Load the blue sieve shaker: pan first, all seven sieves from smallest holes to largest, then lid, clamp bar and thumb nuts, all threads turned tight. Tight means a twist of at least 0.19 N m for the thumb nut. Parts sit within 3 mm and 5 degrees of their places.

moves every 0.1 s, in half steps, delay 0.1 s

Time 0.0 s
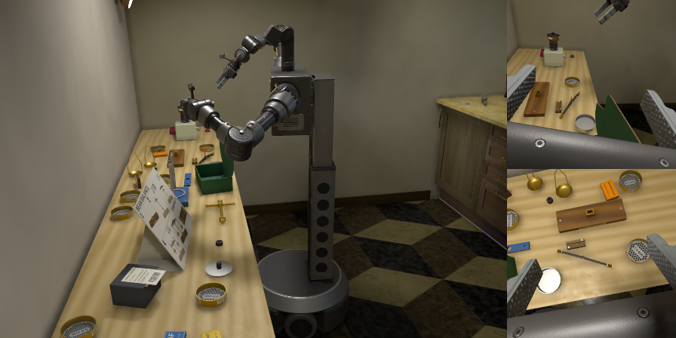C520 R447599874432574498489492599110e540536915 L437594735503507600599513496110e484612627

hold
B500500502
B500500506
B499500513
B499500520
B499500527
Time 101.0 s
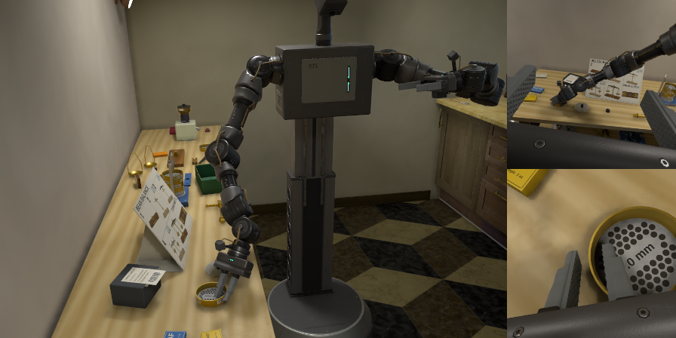C520 R469702523464575444416500555016e469620617 L620560594401507486487513598110e719577659

hold
hold
hold
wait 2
R500478500
R500454500
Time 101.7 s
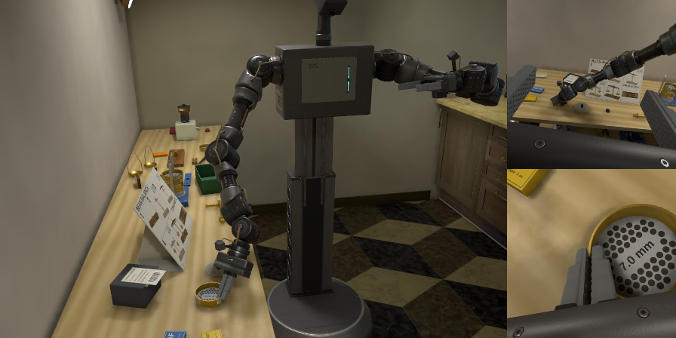C520 R469702523464575444416500554003e469620617 L620560594401507486487513598110e719577659

R496424499500502500500
R492406501502504500500
R486392500500506500500
R484386502500506500500
R482386502500506500500e476492511
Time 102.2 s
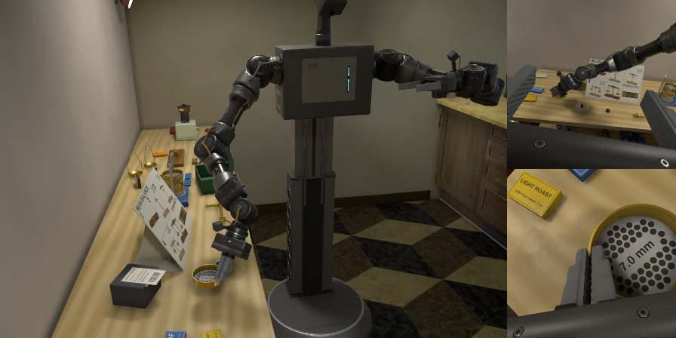C520 R468683523463575445417500556003e458616620 L620560594401507486487513598110e719577659

R478390501500508500500
R471400502500510500500
R469414504502512502500
R469432504502512502500
R473454502500510500500
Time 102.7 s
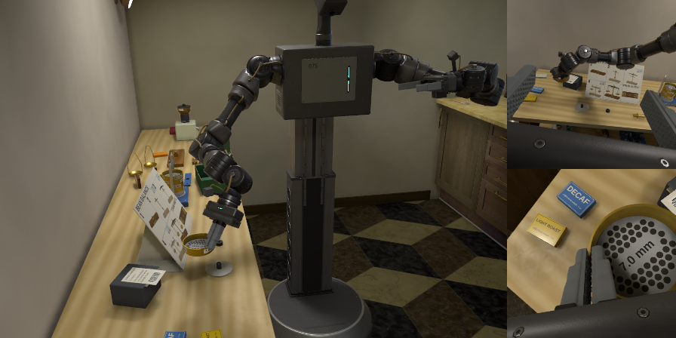C520 R461657524459575448422500562003e455615621 L620560594401507486487513598110e719577659

R482474502
hold
hold
hold
hold
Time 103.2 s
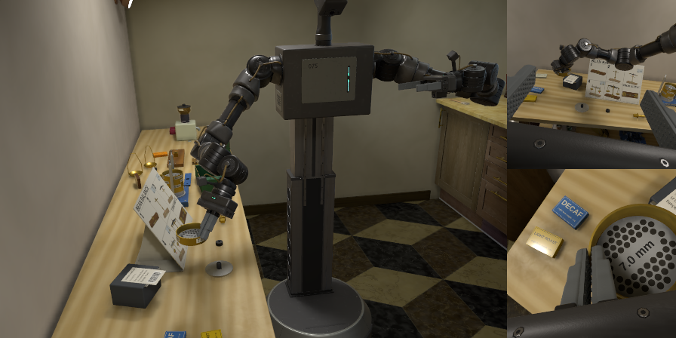C520 R458650525457575450425500566003e456615621 L620560594401507486487513598110e719577659

hold
R502498498
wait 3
B499500500
B495500500
B488500500
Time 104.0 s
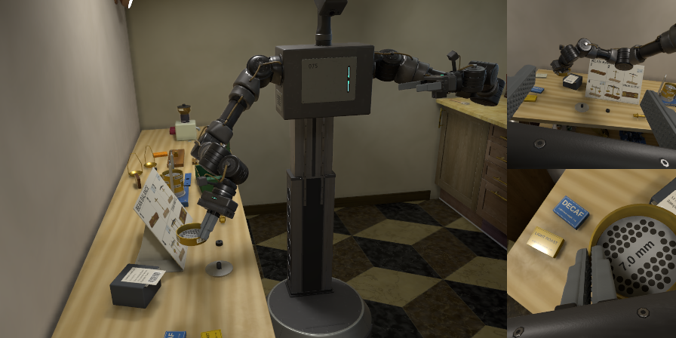C520 R458650524457575450425500566003e456615621 L620560594401507486487513598110e719577659

B481500499
B475500499
B469500499
B463500499
B457500498
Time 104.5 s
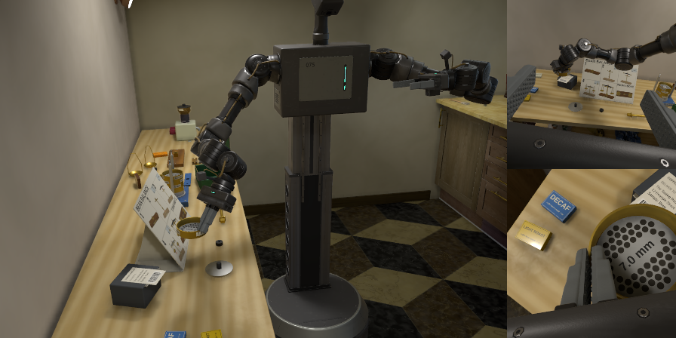C520 R456650537457575450425500566003e455615631 L618560606401507486487513598110e718577669

B452500498
B447500498
B443500498
B438500498
B434500498
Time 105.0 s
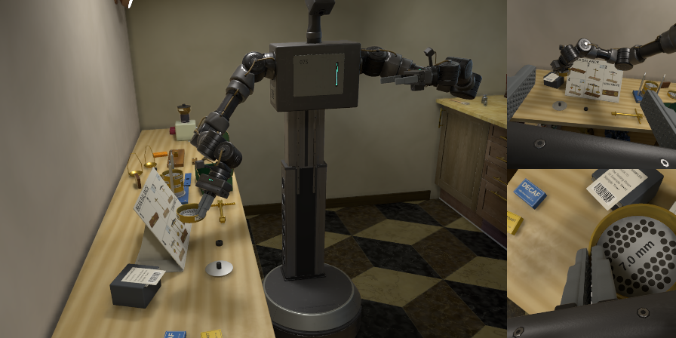C520 R452650563456575450425500566003e451615657 L614560632401507486487513598110e714577693

B431500498
B428500498
B425500498
B423500497
B423500497
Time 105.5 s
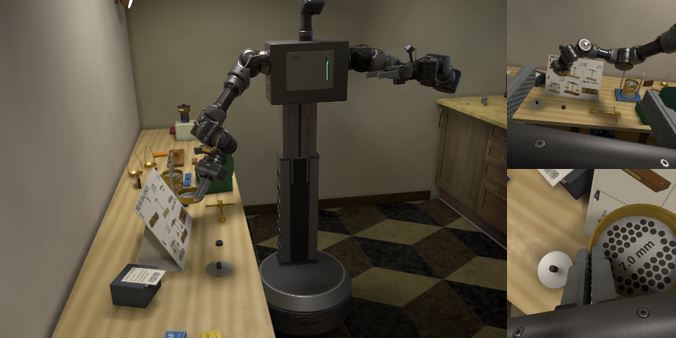C520 R446651600456575451426500567003e446615693 L610560668401507487488513598110e710577728

B422500497
B423500498
B423500498
B424500498
B426500497
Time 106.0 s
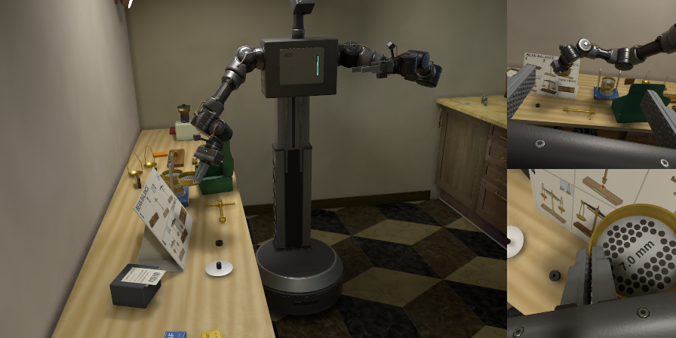C520 R441650641456575451426500567003e441615734 L604560707401507488489513599110e705577766

B427500497
B430501497
B433500498
B437500499
B440500500
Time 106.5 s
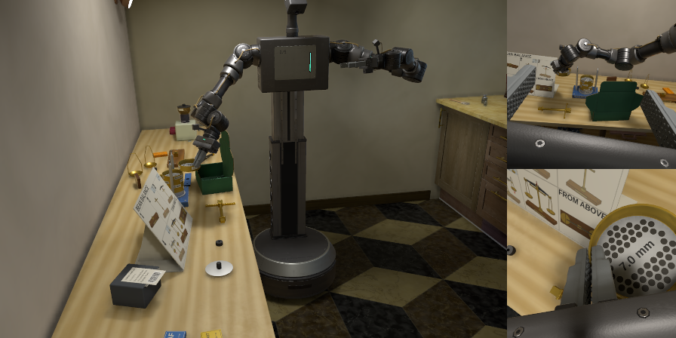C520 R435650679455575451427500568003e437615772 L599560743401507489490513599110e701577801

B446500498
B450500499
B455500499
B461500498
B466500498
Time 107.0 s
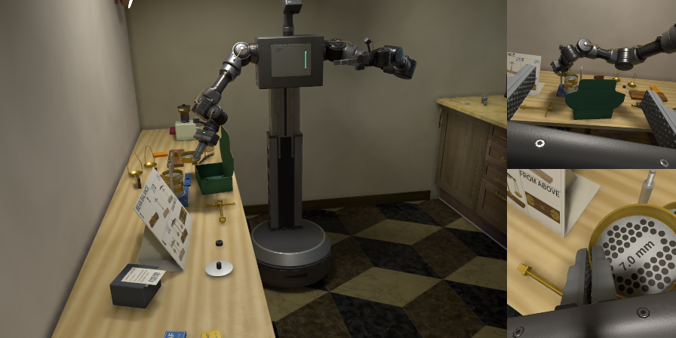C520 R432650706455575451427500568003e434615799 L597560770401507489490513599110e698577829

B473500499
B478500500
B485500500
B491500500
hold
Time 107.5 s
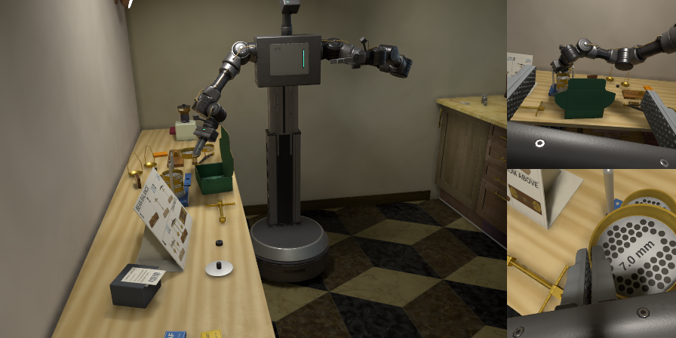C520 R430650718455575451427500569003e432615813 L595560781401507489490513599110e697577841

hold
hold
hold
hold
hold
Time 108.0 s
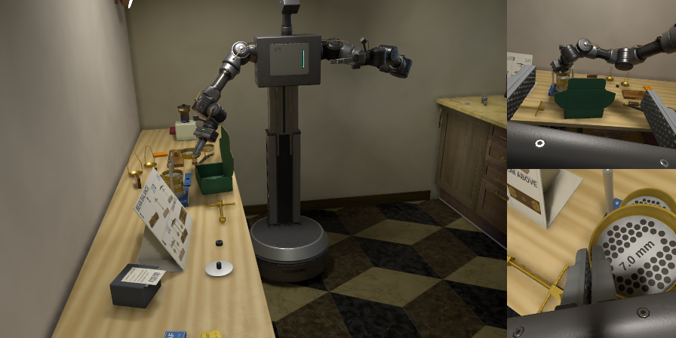C520 R430651717455575452427500569003e432615814 L595560781401507489490513599110e697577842

hold
hold
hold
R488512484500508500500
R472524472500514500500
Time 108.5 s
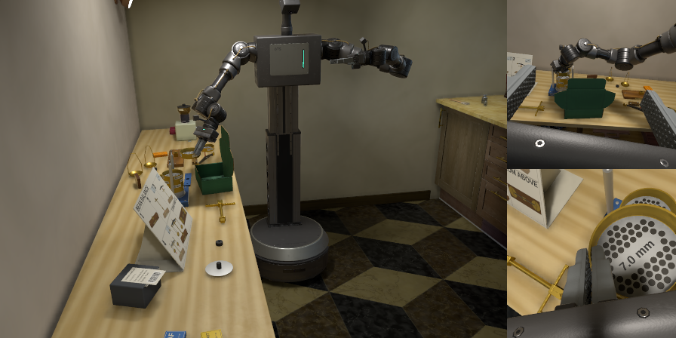C520 R430651717455575452427500569003e432615814 L595560781401507489490513599110e697577842

R443538470500512502500
R424550478500506502500
R417552487
R424546492500502500500
R442534496
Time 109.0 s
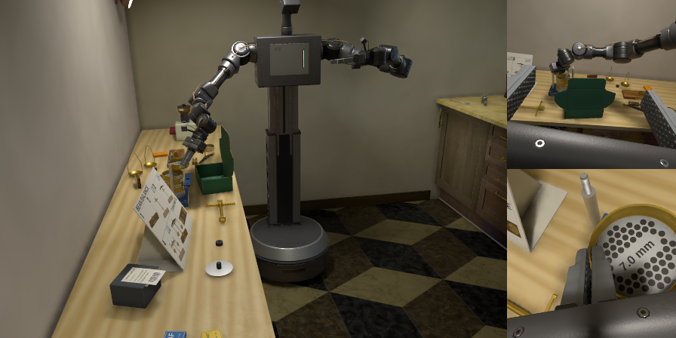C520 R414662711451575456433500574003e429608809 L595560781401507489490513599110e697577842

R460522497
R482512498
hold
hold
hold
hold
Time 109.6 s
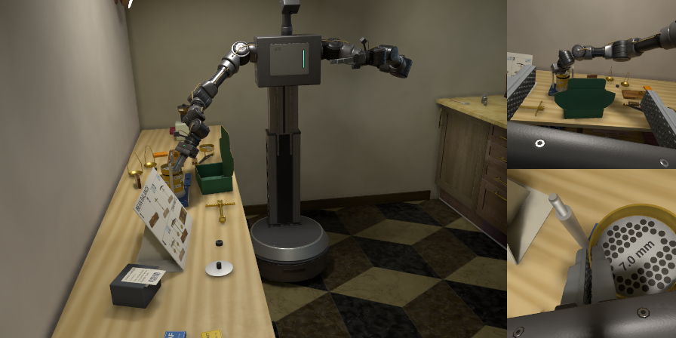C520 R407666710450575456433500575003e428606808 L595560781401507489490513599110e697577842

hold
R500500502
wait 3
R502502502498500500500
R504506501496500499500
R504510501496500499500
R502510500
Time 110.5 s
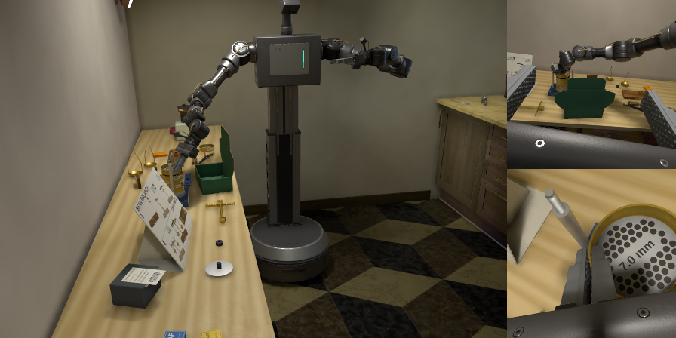C520 R408667711451574455433501575003e428606809 L595560781401507489490513599110e697577842

R500510502
R500510502
hold
hold
hold
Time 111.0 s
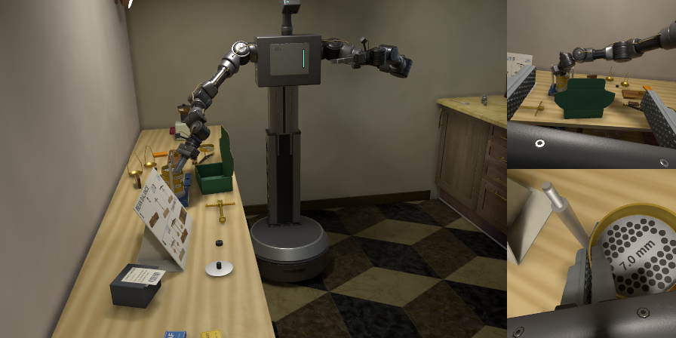C520 R408668711450573453433502574003e428607810 L596560781401507489490513599110e697577842

R500502502503498496500
R499494504501498496500
R498494502
R500502502
R500508502
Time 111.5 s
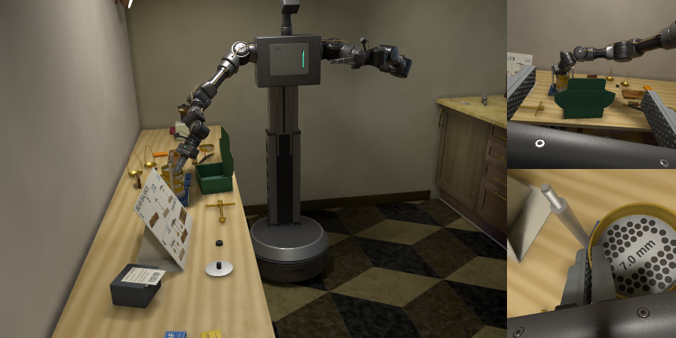C520 R408668711452574453433503574003e427607811 L595560781401507489490513599110e697577842

R502508500
hold
hold
hold
hold
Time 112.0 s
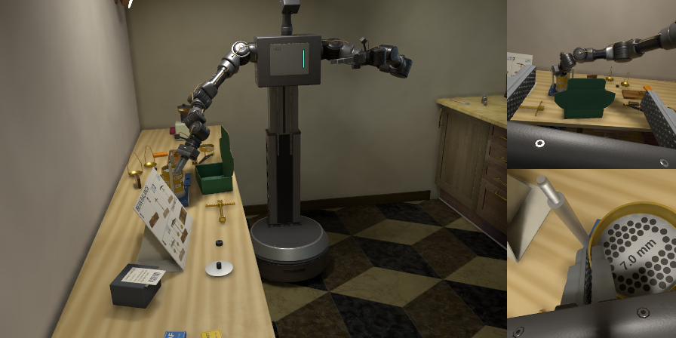C520 R408669711452574453433503574003e428607810 L595560781401507489490513599110e697577842

R500502502500500500522
hold
hold
hold
hold
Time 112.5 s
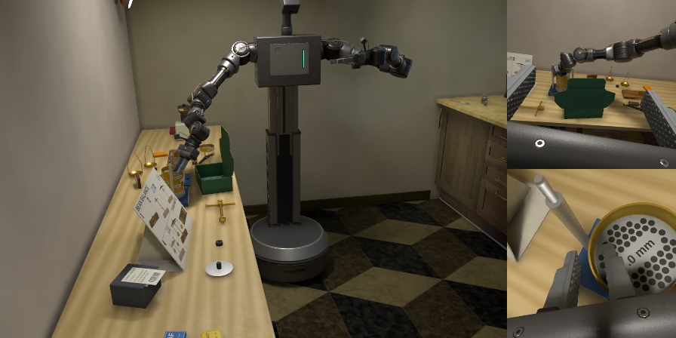C520 R408670711452574453433503574025e428607810 L595560781401507489490513599110e697577842

R500498500
hold
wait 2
R500500500500500500474
hold
hold
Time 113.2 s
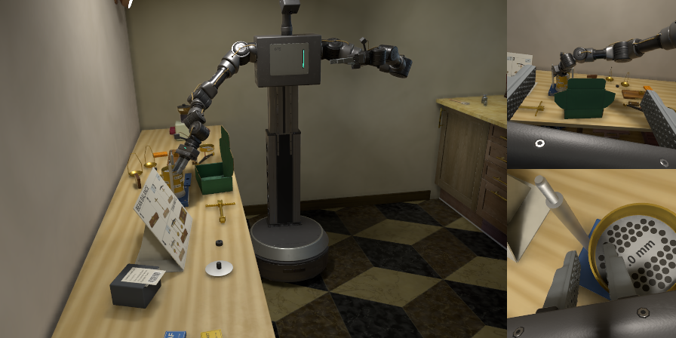C520 R408669711452574453433503574025e428607810 L595560781401507489490513599110e697577842

R500500500
hold
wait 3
R498500498
R499500496
hold
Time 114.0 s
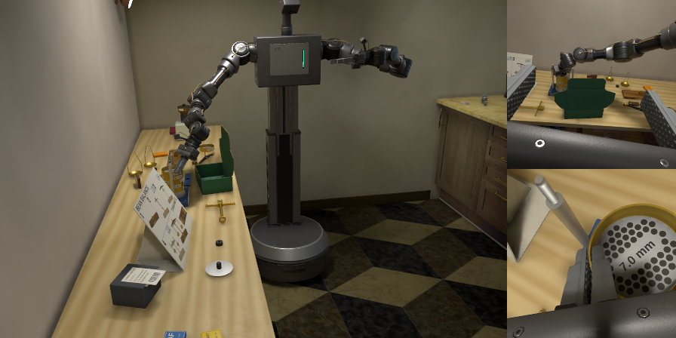C520 R408669711452574453433503574003e428607810 L595560781401507489490513599110e697577842

R500500498
hold
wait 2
R500500500500500500522
hold
hold
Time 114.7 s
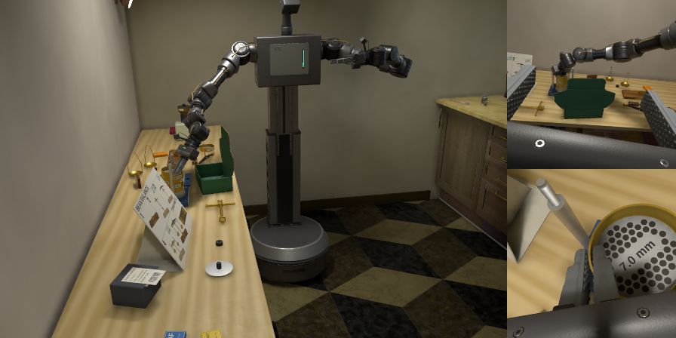C520 R408669711452574453433503574013e428607810 L595560781401507489490513599110e697577842

hold
hold
hold
R500476500
R501454506500502500500
R505454535500516500500
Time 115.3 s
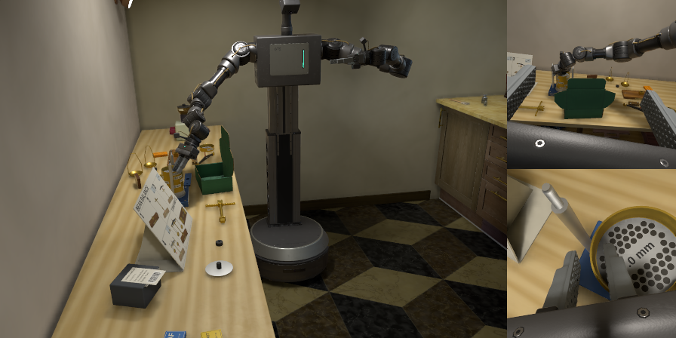C520 R408666710452574453433503574025e428607810 L595560781401507489490513599110e697577842

R508468572500530500500
R514482593502536500500e499548550
R513490601502538500500
R512498609502540500500
R507498614502540500500
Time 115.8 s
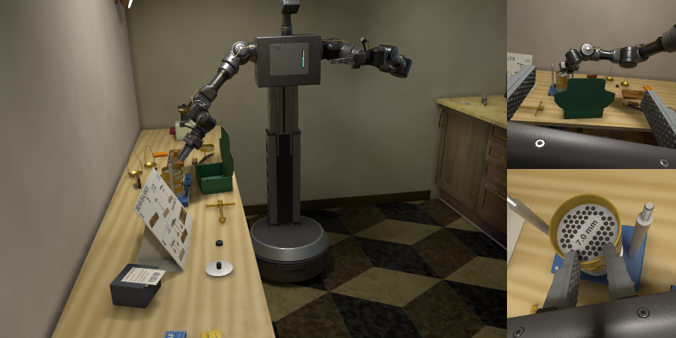C520 R411660730442574468454503589025e426614820 L595560781401507489490513599110e697577842

R499500623502534500500
R493498624502528500500
R487496625502524500500
R483496625502520500500
R479496622502516500500
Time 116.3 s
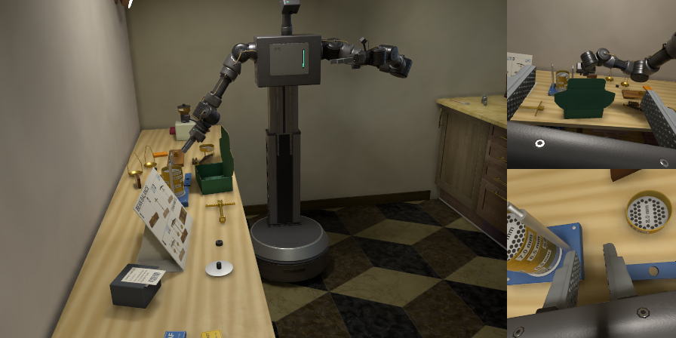C520 R409658761436575484479503598025e431630839 L595560781401507489490513599110e697577842

R478496620500512500500
R478496620500510500500
R476494620502508502500
R474496620502508500500
R474498620502510500500
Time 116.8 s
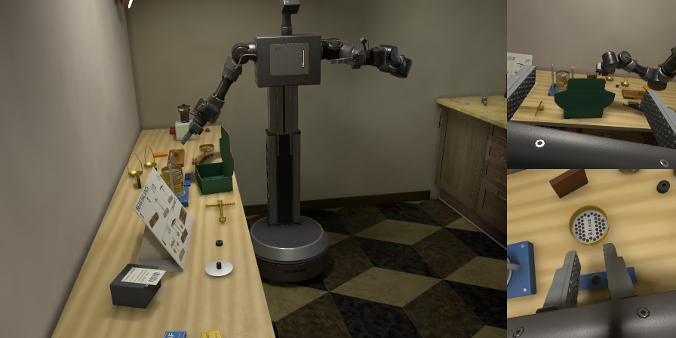C520 R404657791434574490487503599025e435637866 L595560781401507489490513599110e697577842

R478502618502514500500
R482504619502518500500
R486510621500522500500
R490514620500526502500
R494520622502532500500
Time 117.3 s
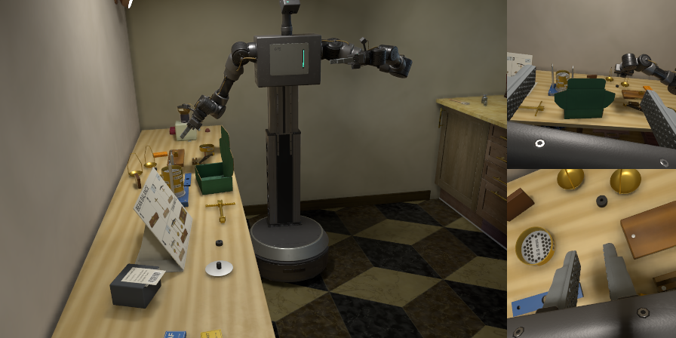C520 R399658822434575499502503600025e441636893 L595560781401507489490513599110e697577842

R498526621502536500500
R502530617502540500500
R505528612502540500500
R510530606500540498500
R510530602500540500500
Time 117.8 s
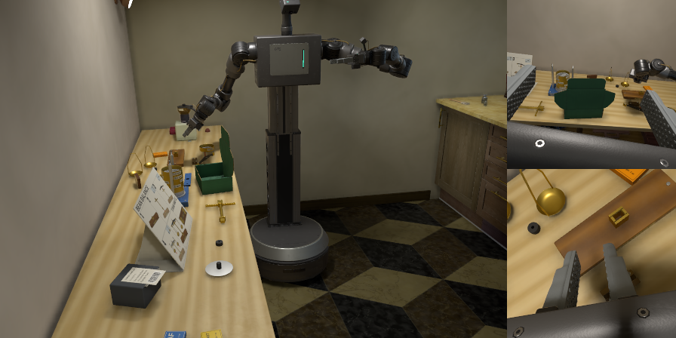C520 R399665852437575522534502594025e447630913 L595560781401507489490513599110e697577842

R513532595502542500500
R514532591502540498500
R516532587500540498500
R517532585500540500500
R520532579502540500500
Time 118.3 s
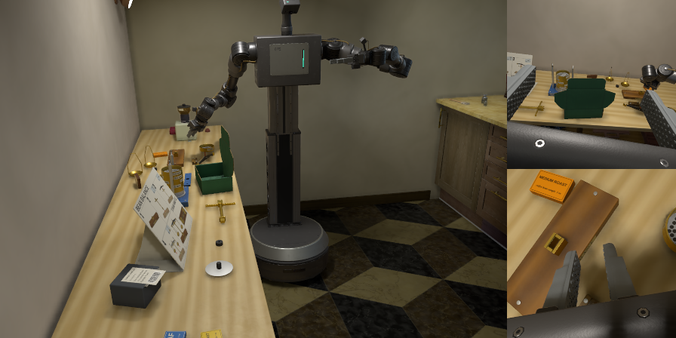C520 R403673876449575542565501576025e456627924 L595560781401507489490513599110e697577842

R520534579502540498500
R518532575500540498500
R521534571500540500500
R520530561500536500500
R517526555500532500500
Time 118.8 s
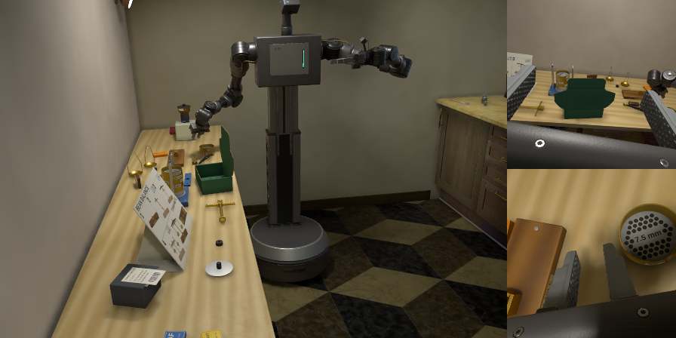C520 R408682896468575558588500548025e466627927 L595560781401507489490513599110e697577842

R515524551500530500500
R516522547500526500500
R510514530500516500500
hold
hold
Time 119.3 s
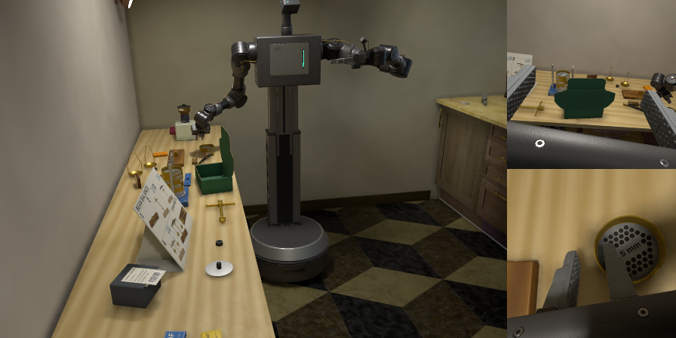C520 R411687906481575563596500529025e473628927 L595560781401507489490513599110e697577842

hold
hold
hold
R498500498
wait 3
R497512510
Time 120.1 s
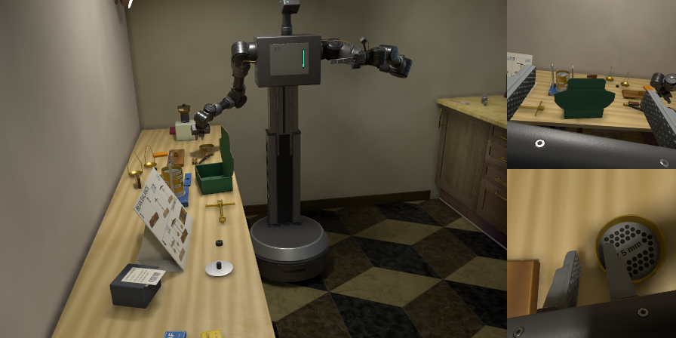C520 R411687906481575563596500529025e472628927 L595560781401507489490513599110e697577842

R493526521
R493542525
R493550523
R496550516500500498500
R497544506
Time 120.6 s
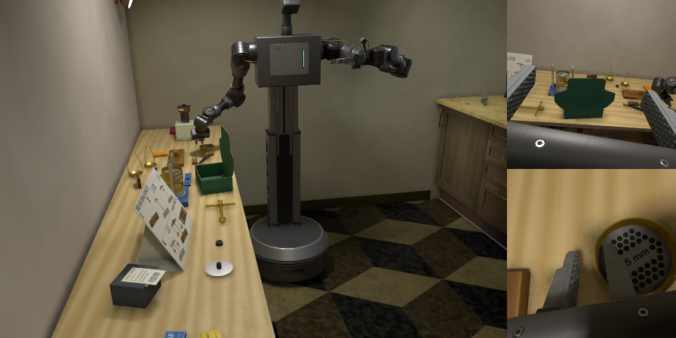C520 R410696911481575563596500529025e470627928 L595560781401507489490513599110e697577842

R500534500
R502526500
hold
R500504500
hold
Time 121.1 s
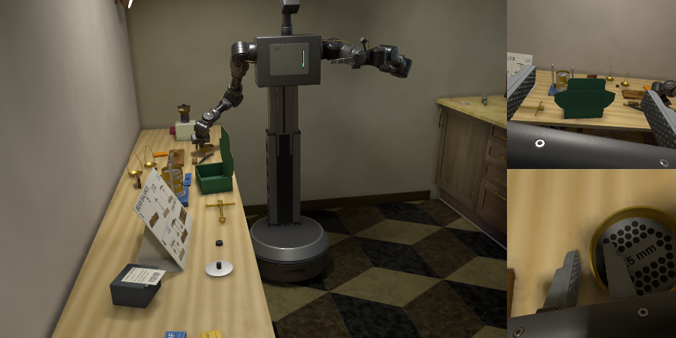C520 R410702911481575563596499529025e467627927 L595560781401507489490513599110e697577842

R500500498500500500474
hold
hold
hold
hold
hold
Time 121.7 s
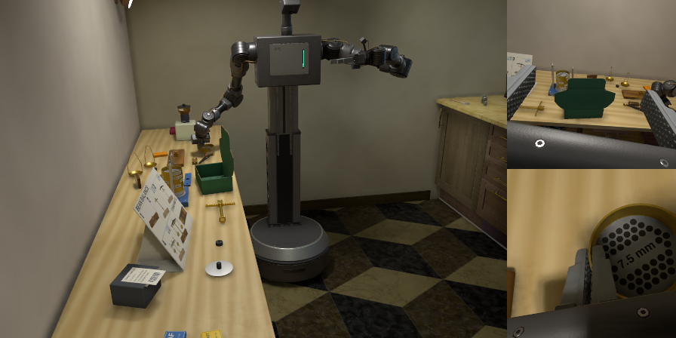C520 R410702911481575563596500529004e466627927 L595560781401507489490513599110e697577842

hold
hold
R500476500
R497454494500498500500
R486446468500486500500
R476450436500472500500
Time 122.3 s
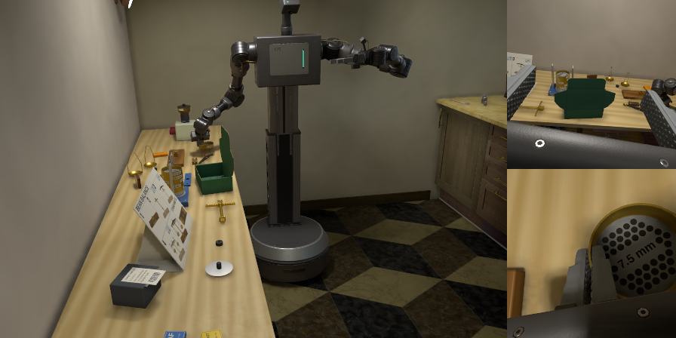C520 R409697910480575563595500530004e468627928 L595560781401507489490513599110e697577842

R467456417500462500500
R465462413500460500500
R466466411500460500500
R468468411502462500500
R468470409500462500500
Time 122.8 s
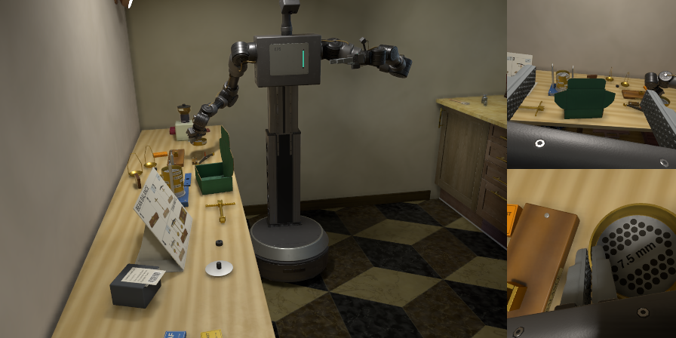C520 R401686889461575553580500560004e459626926 L595560781401507489490513599110e697577842

R468470405500460500500
R468472405500460498500
R471474401500460498500
R473478398500462500500
R474478392500460500500
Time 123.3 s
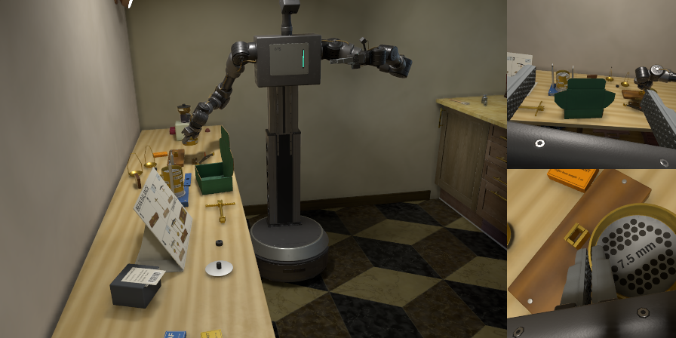C520 R393679864445575536555500584004e446627917 L595560781401507489490513599110e697577842

R475480388500460500500
R479484384500462500500
R482486380500462500500
R486488379500462500500
R494488378500466500500
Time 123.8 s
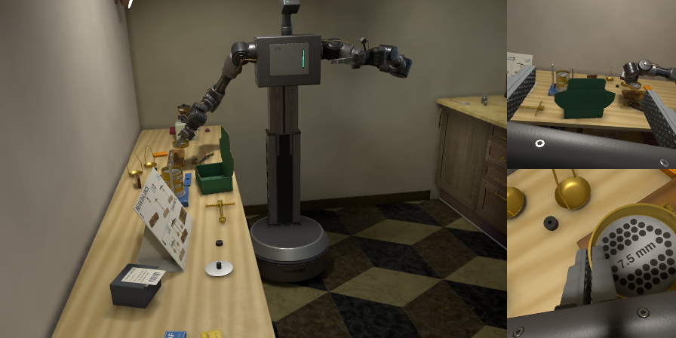C520 R387675834436575515523500597004e434628902 L595560781401507489490513599110e697577842

R502486381500470500500
R512482381500472500500
R520480384500474500500
R531478387500480500500
R537474388500482500500
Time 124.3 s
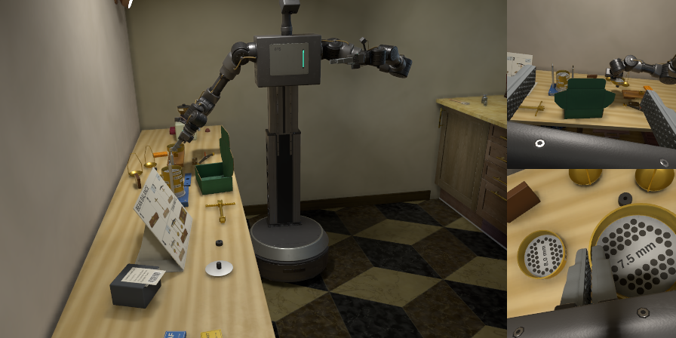C520 R389671804434575499498500600004e426630882 L595560781401507489490513599110e697577842

R545472393500486498500
R550470398500490500500
R558470401500492500500
R558468403500492500500
R558468403498490498500
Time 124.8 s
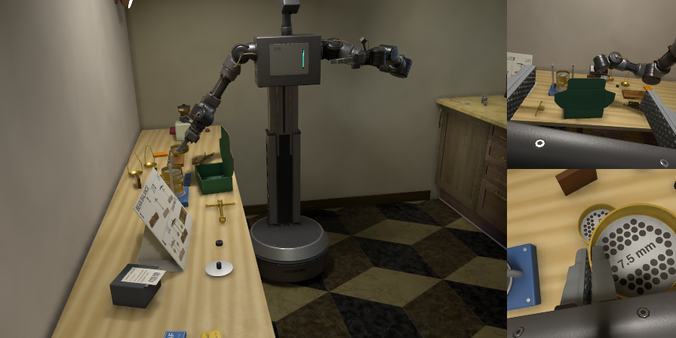C520 R401664777434575492487500599004e429632857 L595560781401507489490513599110e697577842

R558468401498490500500
R556468399500486500500
R552470398500482500500
R547470393500476500500
R543472393500472500500
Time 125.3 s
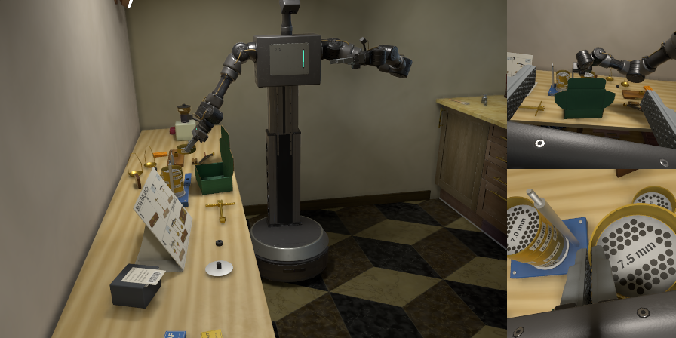C520 R415656750436575484475500597004e435629833 L595560781401507489490513599110e697577842

R534474396500466500500
R528480399500462500500
R519484404500460498500
R509490406500460498500
R487506418500464498500
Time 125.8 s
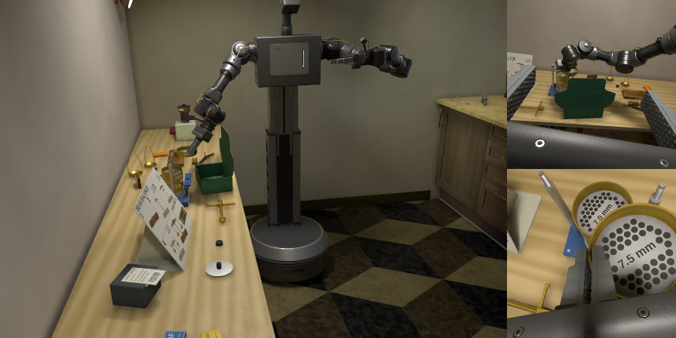C520 R423651724444575465447500585004e435618815 L595560781401507489490513599110e697577842

R461522432498472500500
R439534457498482500500
R432540481
R442536496
R460524499
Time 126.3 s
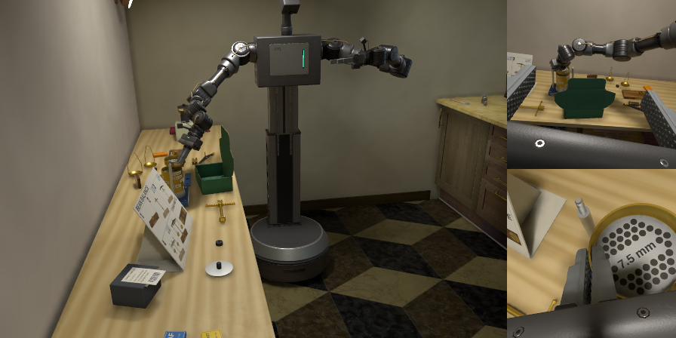C520 R411658711451575456433500574004e427605809 L595560781401507489490513599110e697577842

R478512501
hold
hold
hold
hold
hold
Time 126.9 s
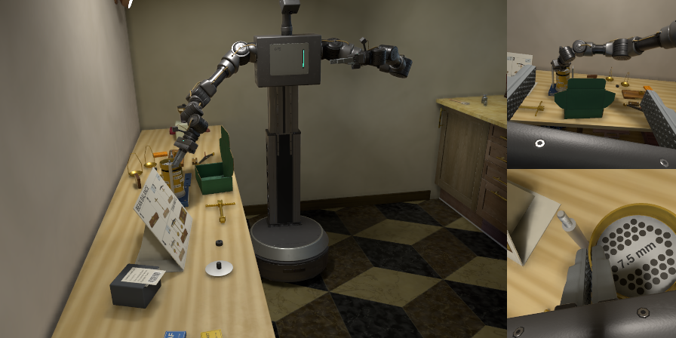C520 R407661711451575455433501574004e426604809 L595560781401507489490513599110e697577842

R502500502
R504500503502500502500
hold
hold
hold
R504502499498500500500
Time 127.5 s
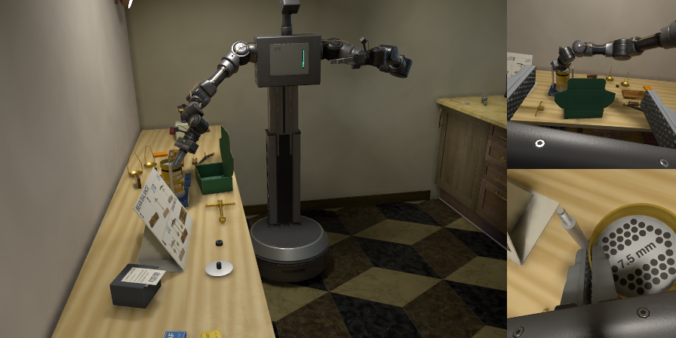C520 R407661711451575456433500574004e427604809 L595560781401507489490513599110e697577842

R506506499496500499500
R506510499
R502510500
R502510500
R500508502
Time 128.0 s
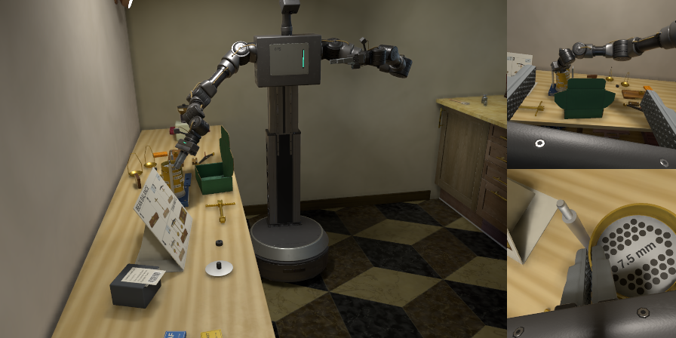C520 R408663710451575455433501574004e427605809 L595560781401507489490513599110e697577842

R500504502
hold
hold
R500500500500500500522
hold
hold
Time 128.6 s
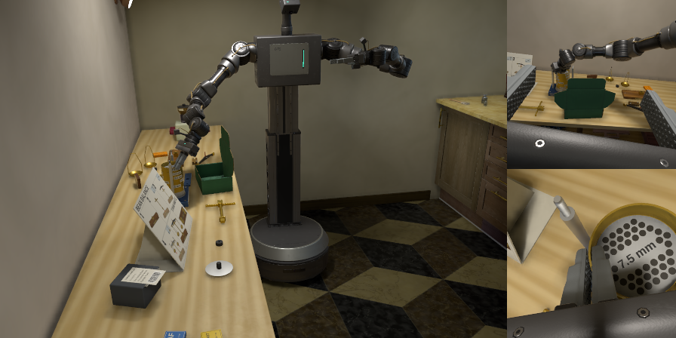C520 R408664711451575455433502574010e427605809 L595560781401507489490513599110e697577842

hold
hold
hold
R500478500
R501456506
R509450536
